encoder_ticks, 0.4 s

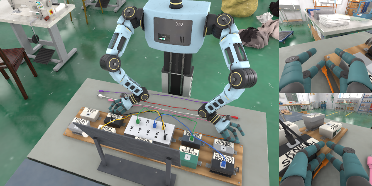R joints 59 16 -147 89 -152 106 85, 345 -312 40, 57 -75 -34, -79 -61 1, 3, tips 18 -10 131, 19 10 131, -19 8 131, -19 -8 132. L joints 62 31 -146 89 -152 98 86, 339 426 45, 37 86 -35, 92 -39 2, 44, tips 19 30 131, 19 -30 131, -19 -8 131, -19 9 132. Torso joints 864. Base. Camera 1119 225 1085, -65 -29 -70, -33 94 -7
2717,2225,373,3058,324,3257,3010,3,18,-10,131,19,10,131,-19,8,131,-19,-8,132,2751,2405,391,3059,320,3167,3030,44,19,30,131,19,-30,131,-19,-8,131,-19,9,132,864,0,0,2048

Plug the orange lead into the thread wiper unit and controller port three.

2717,2222,378,3050,328,3255,3006,4,18,-10,131,19,10,131,-19,8,131,-19,-20,133,2741,2393,395,3037,330,3166,3017,44,19,30,131,19,-30,132,-19,-8,131,-19,9,131,863,0,0,2048
